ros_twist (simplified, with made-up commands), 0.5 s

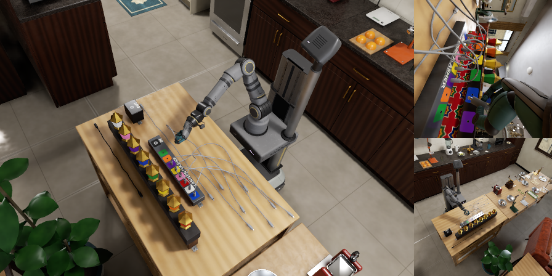R 587 -58 137, 73 -32 -60, 58 77 29, 3, tips 15 27 90, 16 48 91, 6 37 53. Base. Camera 1064 779 1444, -38 -46 -80, -82 58 5

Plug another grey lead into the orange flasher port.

twist: {linear: {x: 0.017, y: 0.023, z: -0.030}, angular: {x: -0.35, y: -0.01, z: 0.58}}
gripper: {position: 0.000}
thumb: {thumb_x: 0.000, thumb_y: 0.000, thumb_z: 0.000}
index: {index_x: 0.000, index_y: 0.000, index_z: 0.000}
middle: {middle_x: 0.000, middle_y: 0.000, middle_z: 0.000}
cmd_vel: {linear: {x: 0.000, y: 0.000}, angular: {z: 0.000}}
